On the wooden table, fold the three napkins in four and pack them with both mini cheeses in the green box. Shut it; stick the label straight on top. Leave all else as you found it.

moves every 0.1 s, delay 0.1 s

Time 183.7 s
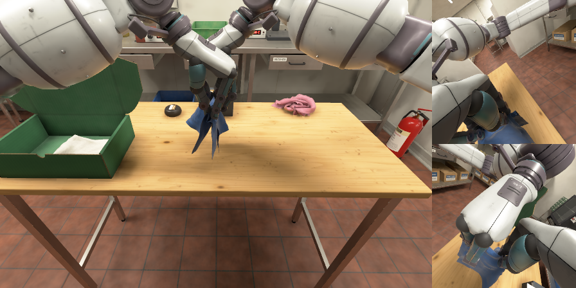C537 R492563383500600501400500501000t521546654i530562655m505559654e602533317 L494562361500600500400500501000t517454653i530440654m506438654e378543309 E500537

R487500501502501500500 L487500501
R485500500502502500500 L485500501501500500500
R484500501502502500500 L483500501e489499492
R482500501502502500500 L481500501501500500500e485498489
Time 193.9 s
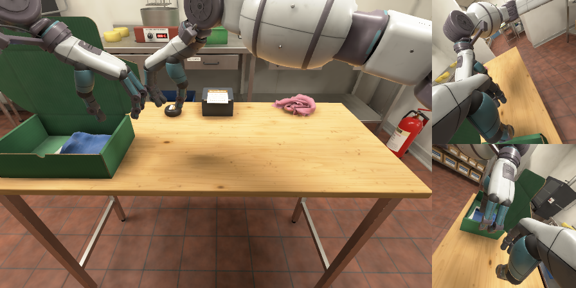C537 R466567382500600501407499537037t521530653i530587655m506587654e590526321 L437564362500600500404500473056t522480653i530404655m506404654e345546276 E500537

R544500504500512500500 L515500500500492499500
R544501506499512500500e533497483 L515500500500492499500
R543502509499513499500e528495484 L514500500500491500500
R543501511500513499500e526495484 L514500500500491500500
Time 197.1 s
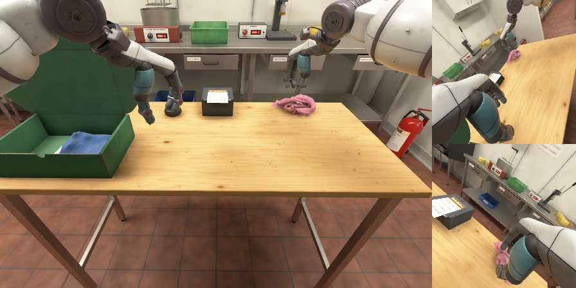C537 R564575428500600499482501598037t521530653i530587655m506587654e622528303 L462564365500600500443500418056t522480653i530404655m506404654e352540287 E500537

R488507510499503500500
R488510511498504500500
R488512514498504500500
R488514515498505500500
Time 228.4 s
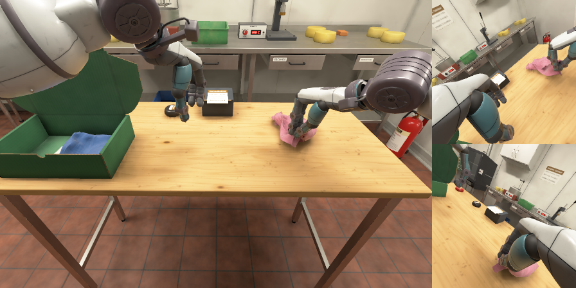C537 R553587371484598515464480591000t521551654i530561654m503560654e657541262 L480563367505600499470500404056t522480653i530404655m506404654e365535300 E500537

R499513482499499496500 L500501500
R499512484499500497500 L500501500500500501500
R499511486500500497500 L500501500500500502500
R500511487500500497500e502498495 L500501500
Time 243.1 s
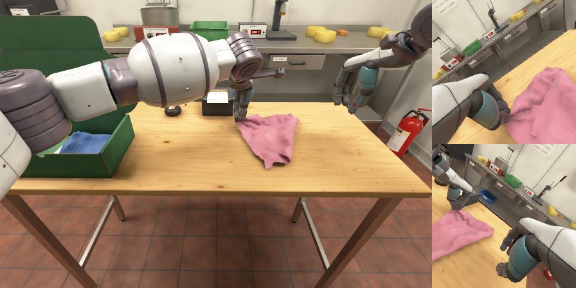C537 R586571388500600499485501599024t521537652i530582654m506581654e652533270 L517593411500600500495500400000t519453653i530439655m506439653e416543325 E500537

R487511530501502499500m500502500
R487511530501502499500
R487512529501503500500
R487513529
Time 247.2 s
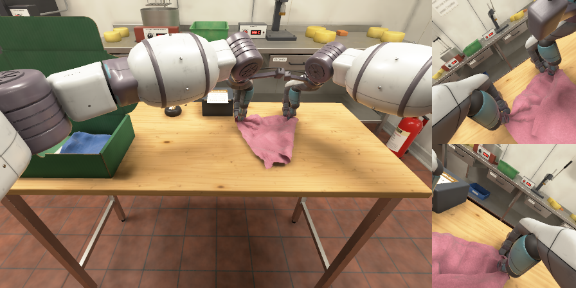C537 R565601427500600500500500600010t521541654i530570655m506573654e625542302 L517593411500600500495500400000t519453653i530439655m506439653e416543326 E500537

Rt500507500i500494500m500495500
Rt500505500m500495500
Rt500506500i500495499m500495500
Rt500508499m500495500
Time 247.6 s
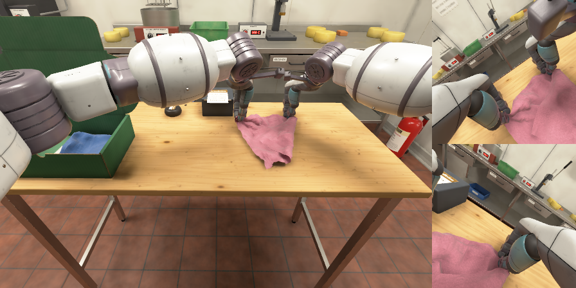C537 R565601427500600500500500600000t521546654i530564655m506567655e625542302 L517593411500600500495500400000t519453653i530439655m506439653e416543326 E500537

Rt500503499m500494500
Rt501511497i499493498m500497499
Rt503523492i499485495m501495497
Rt505534486i498478491m501492495
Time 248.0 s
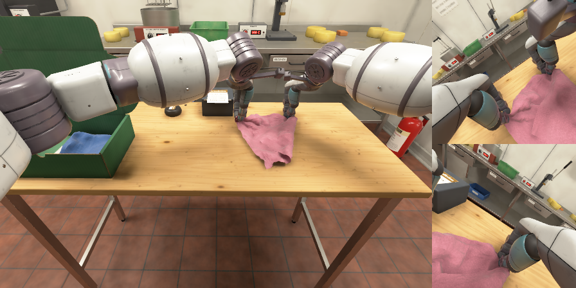C537 R565601427500600500500500600000t520549654i530562655m506562655e625542302 L517593411500600500495500400000t519453653i530439655m506439653e416543326 E500537

Rt505534484i498477489m501491494
hold
Rt506533485
Ri497479490
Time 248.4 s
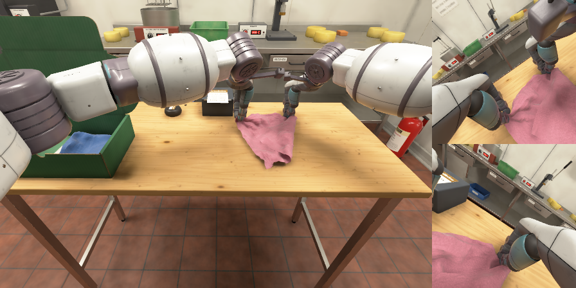C537 R565601426500600500500500600000t519552653i531561654m506562654e625542302 L517593411500600500495500400000t519453653i530439655m506439653e416543326 E500537

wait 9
R502500499 L500499500
R503497498 L499498500500499500500
R504492496e504493497 L498496500
R504487494e505490496 L498494500500498500500
R504482492 L497491500500498500500
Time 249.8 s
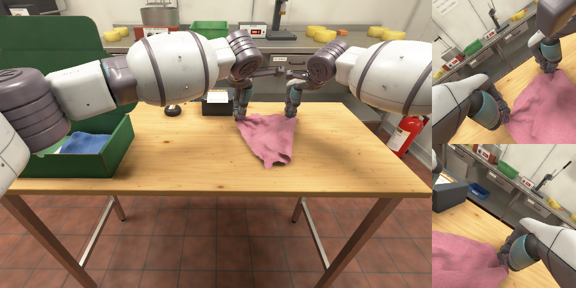C537 R566599425500600500500500600000t519552653i531561654m506562654e626541301 L517591411500600500496500400000t519453653i530439655m506439653e416543325 E500537

R504481491 L497489500500498500500
R504480490 L497489500500498500500
R502480489501500500500 L497488499501498500500
R500480488 L496487498
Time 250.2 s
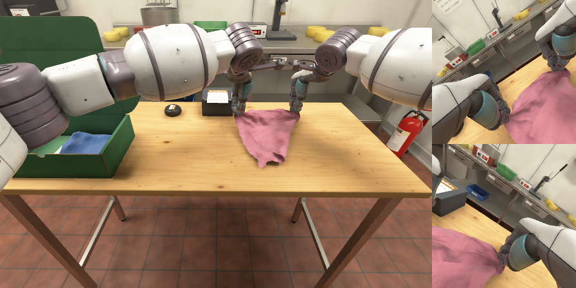C537 R568591421500600500500500600000t519552653i531561654m506562654e630538298 L516587411500600500499500400000t519453653i530439655m506439653e415541325 E500537

R500480487501500500500 L495485498502499500500
R500480487502500500500 L496485497502500500500e494490498
R499480487502500500500 L497485495502500500500e494489498
R499480486502500500500 L497484494502500500500
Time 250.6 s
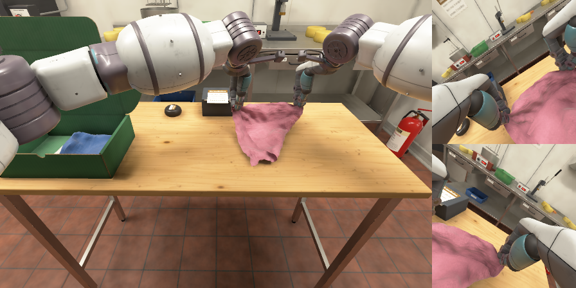C537 R568583416500600503500497600000t519552653i531561654m506562654e634535294 L514581410500600503500503400000t519453653i530439655m506439653e413538325 E500537

R499481486502500500500 L496484493502500500500
R499481486502500500500e509491489 L495483493502500500500
R499481485 L495483492502500500500
R498482485501500500500 L496482491502500500500
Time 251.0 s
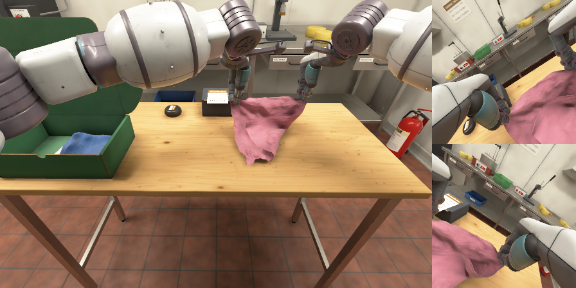C537 R568575410500600507500493600000t519552653i531561654m506562654e638533290 L512574407500600506500506400000t519453653i530439655m506439653e410535324 E500537

R498483485502500500500 L496483490502500500500
R498486487 L497485492
R498489489501500500500 L497487493501500500500
R498492492 L498490495
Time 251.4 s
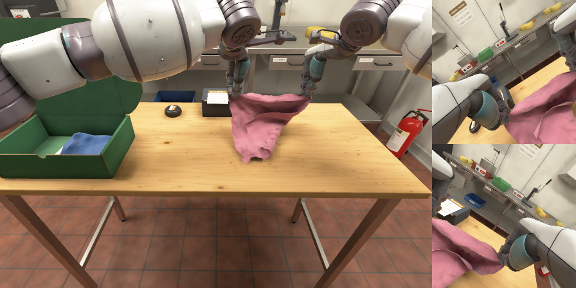C537 R566568404500600509500491600000t519552653i531561654m506562654e641530286 L510567404500600509500509400000t519453653i530439654m506439653e407532323 E500537

R499494495 L499493496
R499497498500500500500
R500499499
hold
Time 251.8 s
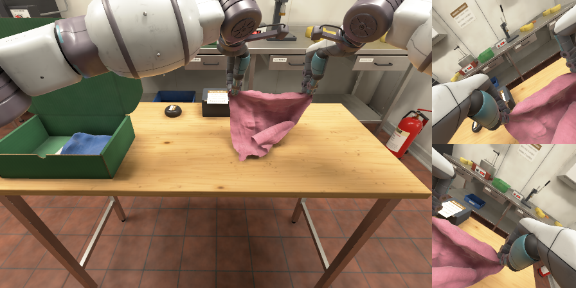C537 R566566402500599510500490599000t519552653i531561654m506562654e642530285 L510565402500600510500510400000t519453653i530439654m506439653e406531322 E500537

hold
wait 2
L499500500501500500500
hold
R500499500 L500498500e500496500
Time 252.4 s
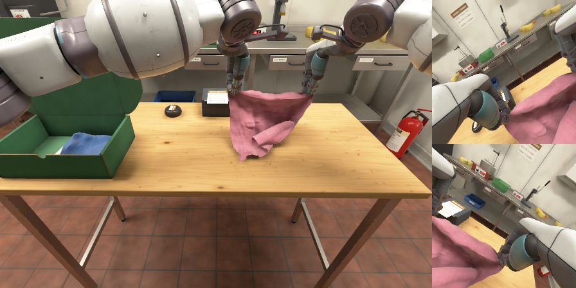C537 R566566402500600510500490600000t519552653i531561654m506562654e642530285 L510565402500599510500510401000t519453653i530439654m506439653e405531322 E500537

R500495500e500496499 L500495499e501492500
R500490499e500493499 L499490499
R499484498501500500500e501491498 L498484498
R499483496501500500500 L498482496501500500500
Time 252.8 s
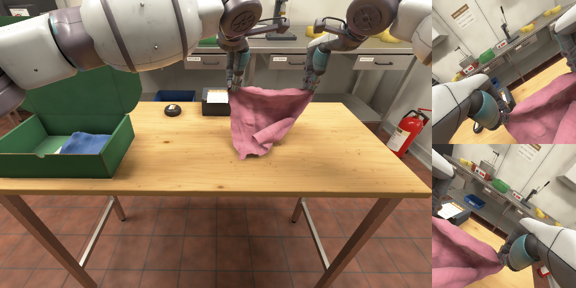C537 R566562402500599510500490599000t519552653i531561654m506562654e642528284 L510561402500599510500510401000t519453653i530439654m506439653e405528321 E500537

R498478495 L498478495
R498476493501500500500 L496475494501500500500
R497473492 L495472492501500500500
R496471491501500500500 L494473490501500500500
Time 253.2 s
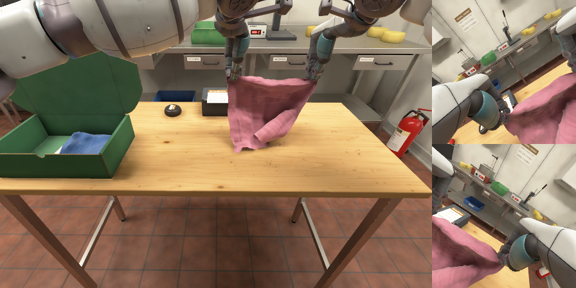C537 R565553399500599512500488599000t519552653i531561654m506562654e642525283 L508552400500599512500512401000t519453653i530439654m506439653e404524321 E500537

R494473489501500500500 L494473489501500500500e493485495
R494476488501500500500 L493475489501500500500e493484494
R494478487501500500500e500490497 L492479487501500500500
R494483487501500500500e501491496 L492483487501500500500
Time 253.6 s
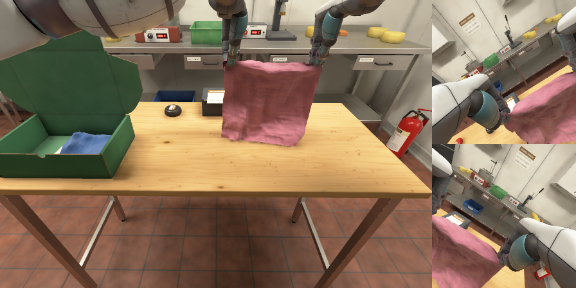C537 R563541395500599514500486599000t519552653i531561654m506562654e642521283 L505540395500599514500514401000t519453653i530439654m506439653e401518319 E500537

R493485486502500500500 L491485487501500500500
R492488484 L491488485501500500500
R491489483 L490489483
R489489482501500500500 L488489481501500500500
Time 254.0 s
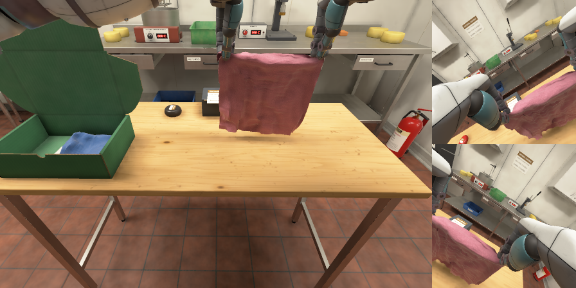C537 R560535389500599516500484599000t519552653i531561654m506562654e643518280 L502535389500599516500516401000t519453653i530439654m506440653e396516316 E500537

R488490480 L487490479501500501500
R487490478 L486490478
R486491476500500500500e501493496 L486491477501500500500
R485493475501500500500e501491495 L485493476e481494488
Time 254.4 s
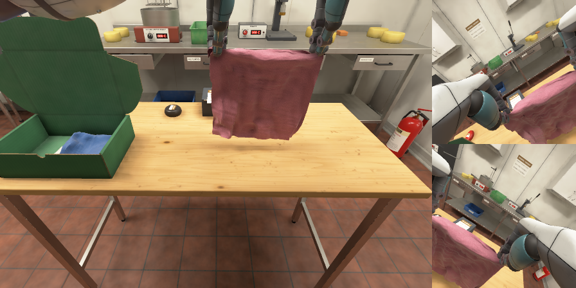C537 R555531380500598517500483598000t519552653i531561654m506562654e644517279 L496530380500598518500518402000t519453653i530439654m506440653e390514313 E500537

R484494474 L484494474
R484495474 L484493474500500500500
R485496476500500500500 L485496475500500500500
R486497478 L486498478
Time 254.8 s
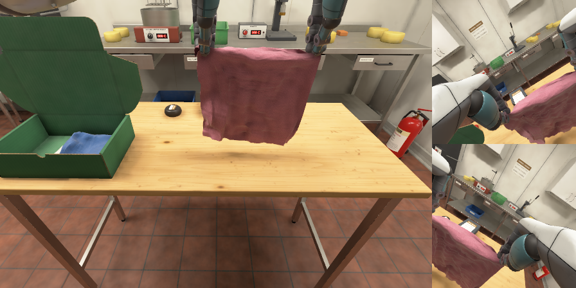C537 R548528369500598519500481598000t519552653i531561654m506562654e644514278 L489527369500598519500519402000t519453653i530439654m506440653e382512308 E500537

R488498481500500500500 L488499482500500501500
R491500485 L491499485
R493500489500500500500e501496498 L493500488500500500500
R495500492 L495500492
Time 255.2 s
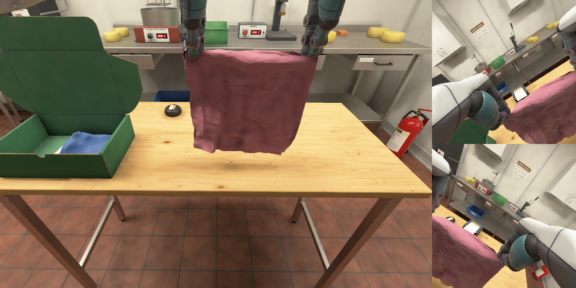C537 R543528361500598520500480598000t519552653i531561654m506562654e644513277 L484527361500598520499520402000t519453653i530439654m506440653e376513304 E500537

hold
R500500499
hold
hold
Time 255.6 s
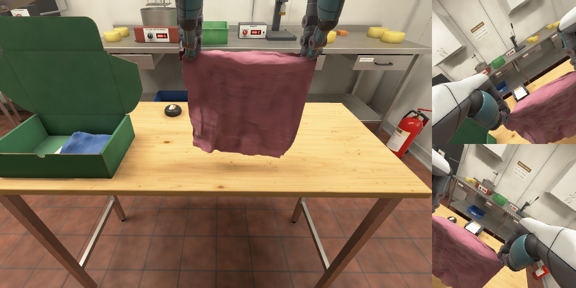C537 R542527359500598520500480598000t519552653i531561654m506562654e644512277 L484527360500598520499520402000t519453653i530439654m506440653e375513303 E500537

hold
hold
hold
hold
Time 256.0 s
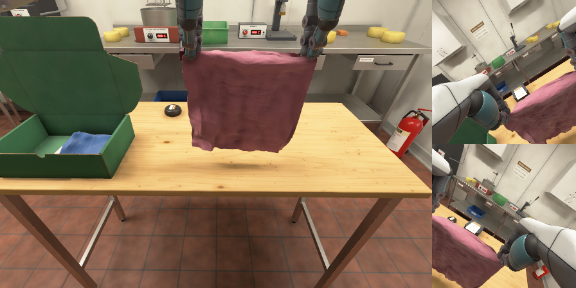C537 R542527359500598520500480598000t519552653i531561654m506562654e644512277 L484527360500598520499520402000t519453653i530439654m506440653e375513303 E500537

hold
hold
hold
hold
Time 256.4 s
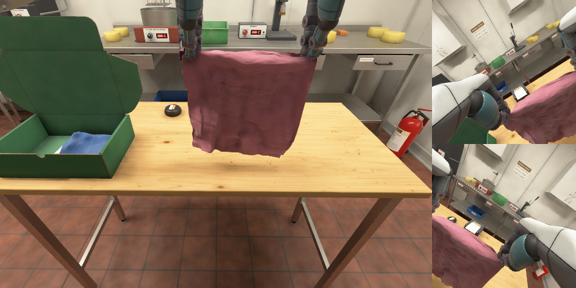C537 R542527359500598520500480598000t519552653i531561654m506562654e644512277 L484527360500598520499520402000t519453653i530439654m506440653e375513303 E500537

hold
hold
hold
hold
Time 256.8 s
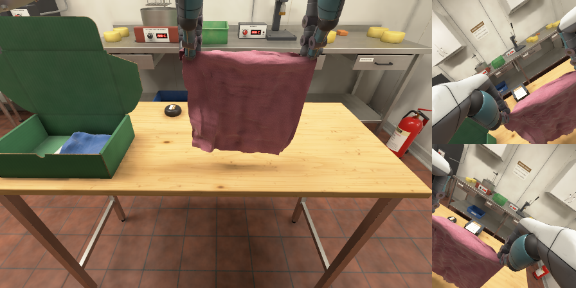C537 R542527359500598520500481598000t519552653i531561654m506562654e644512277 L484527360500598520499520402000t519453653i530439654m506440653e375513303 E500537

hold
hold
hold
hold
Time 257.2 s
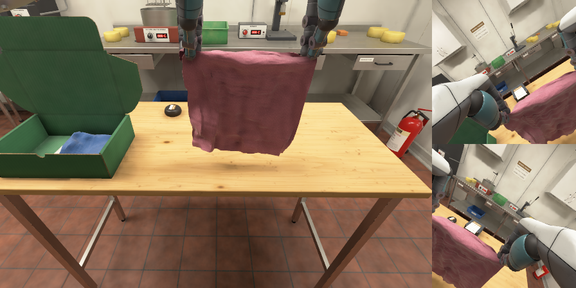C537 R542527359500598520500480598000t519552653i531561654m506562654e644512277 L484527360500598520499520402000t519453653i530439654m506440653e375513303 E500537

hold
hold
R503500499 L504500499e501496500
R507500498 L508500498
R512500497 L511500497
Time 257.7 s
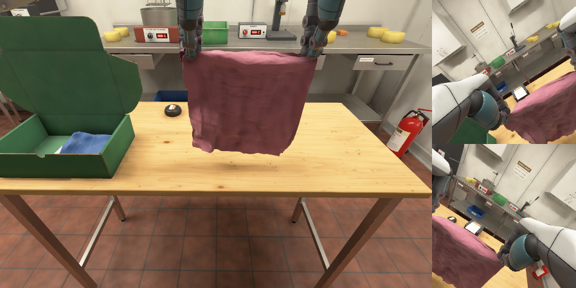C537 R543528359500598519500481598000t519552653i531561654m506562654e644512276 L484527359500598520499520402000t519453653i530439654m506440653e375512303 E500537

R515501497 L514501496
R517501497 L517500496
R519501496 L519500496
R521501495 L521501496
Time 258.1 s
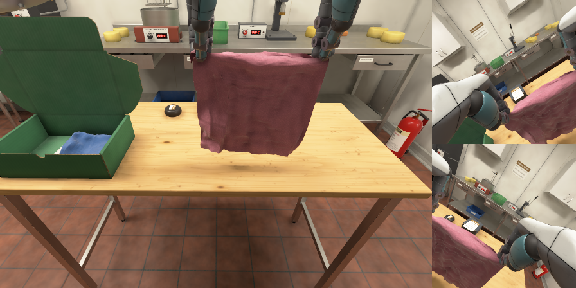C537 R550528358500598520500480598000t519552653i531561654m506562654e649515271 L491527358500598520500520402000t519453653i530439654m506440653e381511307 E500537

R523501495e513506480 L522502495e519493509
R524502495e513506479 L524502494e521492509
R526502495e513508478 L526502494e522493510
R527503495 L527503495
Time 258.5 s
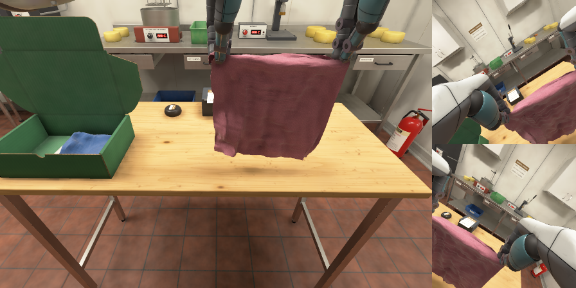C537 R558528356500598520500480598000t519552653i531561654m506562654e653517264 L499528356500598520500520402000t519453653i530439654m506440653e387508310 E500537

R527504496 L527504496
R526505497 L525505497
R525505497 L524506497
R523506497 L522506497
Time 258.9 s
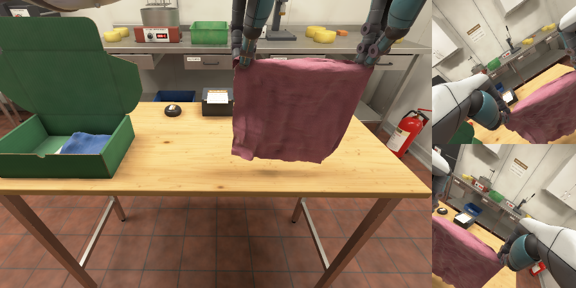C537 R571530354500598519500481598000t519552653i531561654m506562654e659523253 L512529354500598519500519402000t519453653i530439654m506440653e400507315 E500537

R521506498 L521506498e519497506
R519507499 L519507499e517497505
R518509499 L518509499
R517514500499500499500 L517514500499500500500
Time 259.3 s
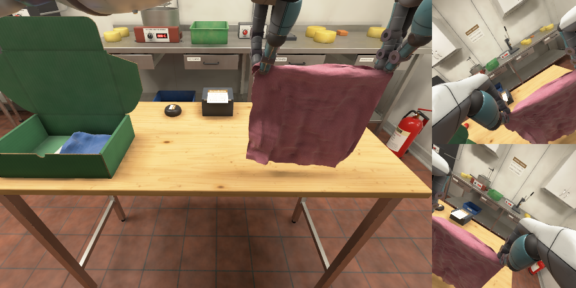C537 R579533353500598519500481598000t519552653i531561654m506562654e662526248 L520532353500598520500520402000t519453653i530439654m506440653e406506317 E500537

R516519502498500500500 L516520501498500500500
R513523504497500500500 L512524503497500500500
R509526505496500500500 L508525505496500500500e506512505
R503523511496500500500e499501503 L503522511496500499500e503512504
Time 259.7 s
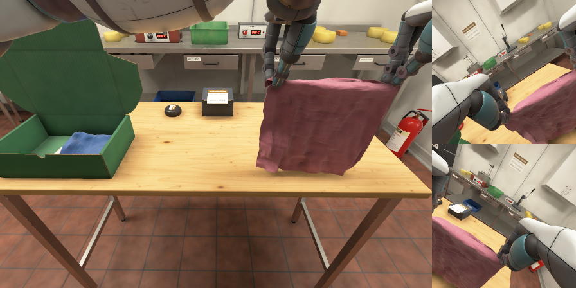C537 R586540354500599517500483599000t519552653i531561654m506562654e664529243 L526540354500599517500517401000t519453653i530439654m506440653e412510320 E500537

R500519517497500500500 L501519517497500499500e501512503
R499516522497500500500 L499518523497500500500e501512503
R500518525497500500500 L499518525497500500500e500513503
R501518525497500500500 L500517524497500500500e500512503
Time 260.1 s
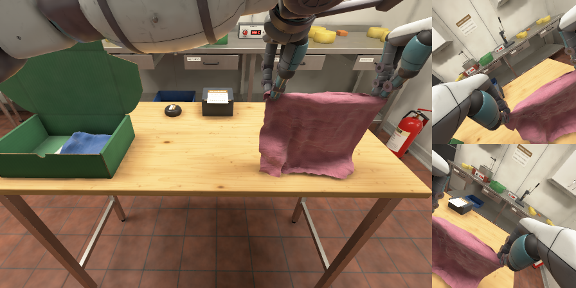C537 R586549360500599511500489599000t519552653i531561654m506562654e663530247 L527549360500599511500511401000t519453653i530439654m506440653e413516322 E500537

R501519522497500499500 L500519522498500500500e501514503
R500518521498500499500 L500518521498500499500e502513503
R500518521498500500500e494500515 L500518521498500499500e500511502
R500518521498500500500 L500518521498500500500
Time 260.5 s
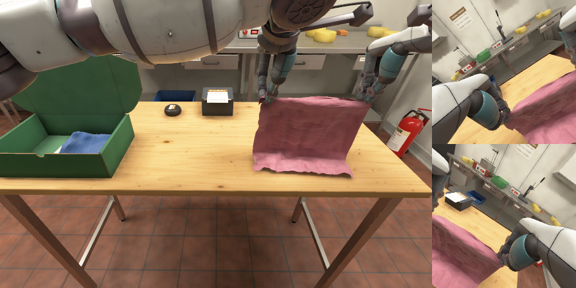C537 R587556369500600506500494600000t519553653i531561654m506562654e660530254 L527555369500600507500507400000t519453653i530439655m506439653e414520323 E500537

R500517520498500500500 L500518520498500500500
R500521519497500500500 L499522520497500500500
R500519521498501500500 L500519521497500500500
R500520521498500500500 L500519521498500500500
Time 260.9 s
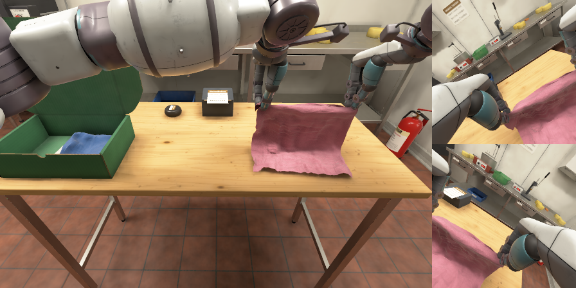C537 R587565378500600502500498600000t519553653i531561654m506562654e657531261 L527565378500600502500502400000t519453653i530439655m506439653e415526324 E500537

R500519521498500500500 L500519520499500499500e504509502
R500519520 L500519520499500499500
R500519520499500500500e493501513 L499518520499500500500
R500519520499500500500 L500519520499500500500
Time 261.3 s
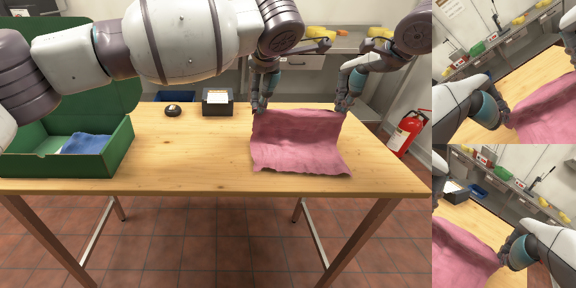C537 R587574387500600499500501600000t519553653i531561654m506562654e653533268 L527573387500600499500499400000t519453653i530439655m506439653e417530325 E500537

R500518520499500500500 L500519520499500500500
R500519520 L500519521499500500500
R500519521499500500500 L500519521499500500500e506508501
R500518521 L500519520e506507501
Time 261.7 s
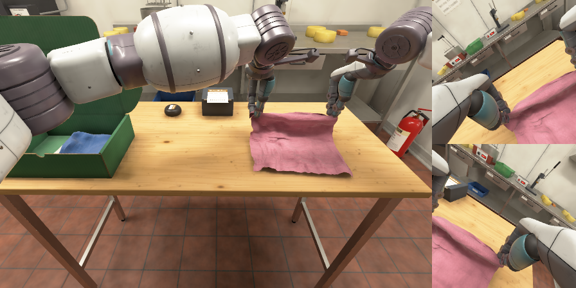C537 R587582396500600497500503600000t519553653i531561654m506562654e649533275 L527581396500600496500496400000t519453653i530439655m506439653e421535326 E500537

R500517520499500500500 L500518520499500500500
R500518519 L500517520
R501516519 L500515519
R500513517499500499500 L500514517500500499500
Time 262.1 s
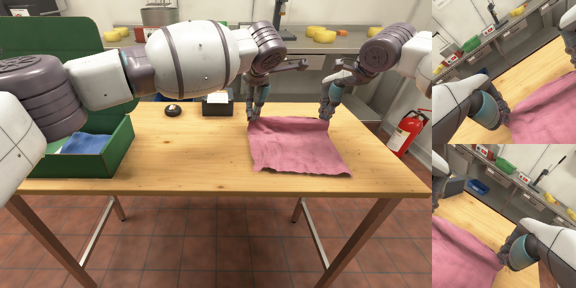C537 R587590404500600494500506600000t519553653i531561654m506562654e645536282 L527589405499600494500494400000t519453653i530439655m506439653e425539327 E500537

R500511516 L499512515499500499500
R499510514 L499510514
R500510512500501500500 L500509512500500500500
R500508510e493499508 L501508510
